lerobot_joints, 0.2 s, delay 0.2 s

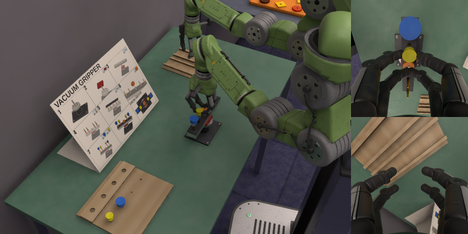R joints 25 5 65 29 137 123 -16, 526 -409 130, 0 0 -100, -61 79 0, 43, tips 18 -30 146, 18 29 146, -18 30 146, -18 -29 146. L joints -39 -19 78 48 51 -136 -102, 402 -60 149, 1 1 -100, 98 -22 0, 15, tips 19 15 145, 18 -16 146, -18 -4 145, -18 5 145. Torso joints 794. Base. Camera 227 949 1130, 18 -68 -71, -97 -26 0
{"right_j1.pos": 25.4, "right_j2.pos": 4.9, "right_j3.pos": 65.1, "right_j4.pos": 29.1, "right_j5.pos": 137.4, "right_j6.pos": 122.9, "right_j7.pos": -15.7, "right_grip.pos": 34, "right_thumb_x.pos": 18.4, "right_thumb_y.pos": -29.6, "right_thumb_z.pos": 146.3, "right_index_x.pos": 18.4, "right_index_y.pos": 29.4, "right_index_z.pos": 146.0, "right_middle_x.pos": -18.4, "right_middle_y.pos": 29.7, "right_middle_z.pos": 146.3, "right_ring_x.pos": -18.4, "right_ring_y.pos": -29.4, "right_ring_z.pos": 146.2, "left_j1.pos": -38.9, "left_j2.pos": -19.0, "left_j3.pos": 78.1, "left_j4.pos": 48.0, "left_j5.pos": 50.8, "left_j6.pos": -136.3, "left_j7.pos": -102.3, "left_grip.pos": 12, "left_thumb_x.pos": 18.6, "left_thumb_y.pos": 14.8, "left_thumb_z.pos": 145.4, "left_index_x.pos": 18.4, "left_index_y.pos": -15.8, "left_index_z.pos": 145.8, "left_middle_x.pos": -18.4, "left_middle_y.pos": -4.4, "left_middle_z.pos": 145.3, "left_ring_x.pos": -18.4, "left_ring_y.pos": 4.8, "left_ring_z.pos": 145.0, "t1.pos": 793.9, "forward.pos": 0.0, "left.pos": 0.0, "turn_left.pos": 0.0}

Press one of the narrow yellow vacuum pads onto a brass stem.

{"right_j1.pos": 25.3, "right_j2.pos": 5.3, "right_j3.pos": 64.9, "right_j4.pos": 28.9, "right_j5.pos": 137.4, "right_j6.pos": 122.9, "right_j7.pos": -15.7, "right_grip.pos": 34, "right_thumb_x.pos": 18.4, "right_thumb_y.pos": -29.7, "right_thumb_z.pos": 146.3, "right_index_x.pos": 18.4, "right_index_y.pos": 29.5, "right_index_z.pos": 146.0, "right_middle_x.pos": -18.4, "right_middle_y.pos": 29.4, "right_middle_z.pos": 146.2, "right_ring_x.pos": -18.4, "right_ring_y.pos": -28.9, "right_ring_z.pos": 146.1, "left_j1.pos": -38.7, "left_j2.pos": -18.6, "left_j3.pos": 76.0, "left_j4.pos": 48.5, "left_j5.pos": 49.8, "left_j6.pos": -134.3, "left_j7.pos": -103.9, "left_grip.pos": 0, "left_thumb_x.pos": 18.5, "left_thumb_y.pos": -12.9, "left_thumb_z.pos": 130.1, "left_index_x.pos": 18.4, "left_index_y.pos": 24.8, "left_index_z.pos": 121.2, "left_middle_x.pos": -18.4, "left_middle_y.pos": 31.9, "left_middle_z.pos": 118.0, "left_ring_x.pos": -18.4, "left_ring_y.pos": -31.3, "left_ring_z.pos": 118.0, "t1.pos": 793.3, "forward.pos": -0.1, "left.pos": -0.1, "turn_left.pos": 0.0}
